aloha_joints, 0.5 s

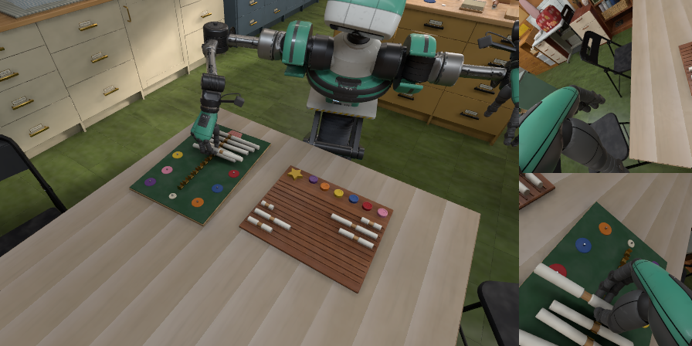R joints 66 94 -51 117 78 -70 41, 472 -401 80, -23 8 -97, 94 -22 -24, 11, tips 15 33 125, 24 59 125, 7 59 125, -10 42 56, -22 42 51. L joints 116 86 -58 119 86 -99 40, 454 366 318, 0 0 -100, -98 -18 0, 96, tips 15 12 123, 21 -106 124, 4 -106 125, -13 -107 122, -28 -104 102. Torso joints 129. Base. Camera 1214 -52 760, -69 -17 -70, -26 97 2
[2.031, 1.506, -1.016, 2.073, 1.495, -1.720, 0.699, 1.00, 0.015, 0.012, 0.123, 0.021, -0.106, 0.124, 0.004, -0.106, 0.125, -0.013, -0.107, 0.122, -0.028, -0.104, 0.102, 1.158, 1.644, -0.883, 2.049, 1.367, -1.214, 0.711, 0.11, 0.015, 0.033, 0.125, 0.024, 0.059, 0.125, 0.007, 0.059, 0.125, -0.010, 0.042, 0.056, -0.022, 0.042, 0.051, 0.129, 0.000, 0.000, 0.000]

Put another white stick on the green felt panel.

[2.031, 1.506, -1.016, 2.073, 1.494, -1.720, 0.699, 1.00, 0.015, 0.012, 0.123, 0.021, -0.106, 0.124, 0.004, -0.106, 0.125, -0.013, -0.107, 0.122, -0.028, -0.104, 0.102, 1.115, 1.688, -0.921, 1.895, 1.499, -1.177, 0.487, 0.00, 0.016, 0.049, 0.120, 0.023, 0.051, 0.123, 0.006, 0.052, 0.122, -0.010, 0.042, 0.056, -0.021, 0.041, 0.051, 0.129, 0.000, 0.000, 0.000]
